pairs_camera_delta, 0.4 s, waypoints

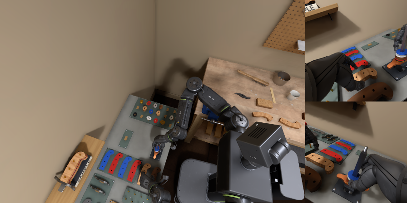R 30 296 1040, -14 81 57, -94 -29 17, 16, tips 13 20 104, 12 59 105, 5 38 53, -9 36 47, -18 35 42. L -27 425 957, 11 14 98, 93 34 -15, 24, tips 13 -14 104, 13 -64 106, 6 -36 62, -8 -34 55, -18 -33 50. Base. Camera 1122, -1 -51 -86

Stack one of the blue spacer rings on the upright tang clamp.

R: position x=+0 y=+2 z=+2 grip=+6 thumb thumb_x=+0 thumb_y=-4 thumb_z=+0 index index_x=+0 index_y=+3 index_z=+0 middle middle_x=+0 middle_y=+0 middle_z=+0 ring ring_x=+0 ring_y=+0 ring_z=+0 little little_x=+0 little_y=+0 little_z=+0 | L: position x=+0 y=+0 z=+0 rotation rx=-0.1 ry=+0.0 rz=+0.0 thumb thumb_x=+0 thumb_y=+0 thumb_z=+0 index index_x=+0 index_y=+0 index_z=+0 middle middle_x=+0 middle_y=+0 middle_z=+0 ring ring_x=+0 ring_y=+0 ring_z=-1 little little_x=+0 little_y=+0 little_z=+0 | base forward=+0 left=+0 turn_left=+0.0
